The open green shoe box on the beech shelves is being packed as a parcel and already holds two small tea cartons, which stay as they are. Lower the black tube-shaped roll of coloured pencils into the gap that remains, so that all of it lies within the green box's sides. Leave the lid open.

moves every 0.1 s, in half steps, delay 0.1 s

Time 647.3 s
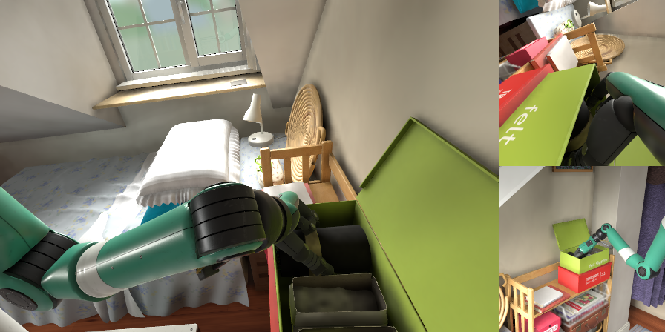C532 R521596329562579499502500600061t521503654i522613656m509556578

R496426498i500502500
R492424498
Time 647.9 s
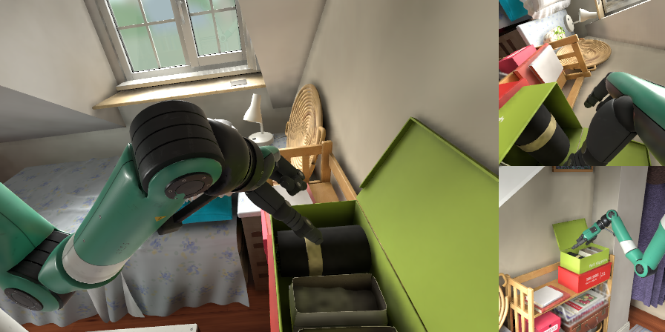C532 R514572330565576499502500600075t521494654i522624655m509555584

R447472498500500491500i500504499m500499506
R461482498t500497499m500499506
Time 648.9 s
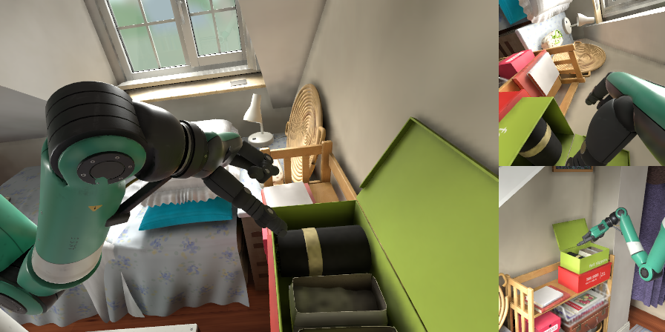C532 R503565330569572499502499600085t522486652i522629653m509554593

hold
hold
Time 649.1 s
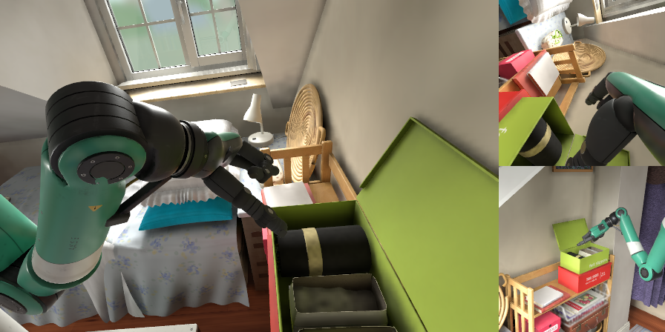C532 R503565329569572499502499600085t522486652i522629653m509554593

hold
hold
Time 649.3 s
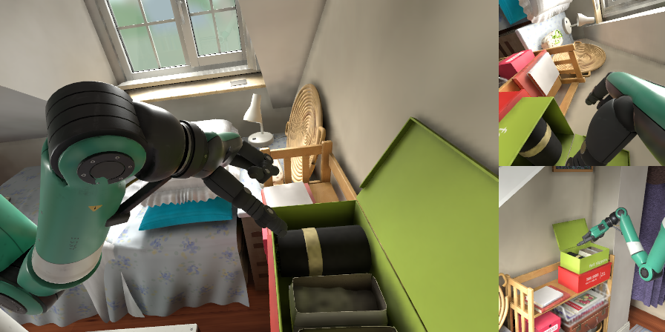C532 R503565329569572499502499600085t522486652i522629653m509554593

hold
hold
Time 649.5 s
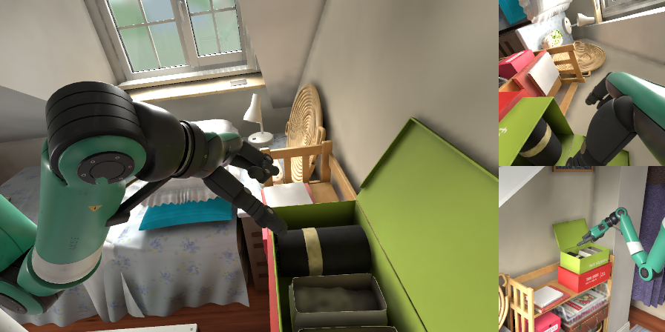C532 R503565329569572499502499600085t522486652i522629653m509554593

done
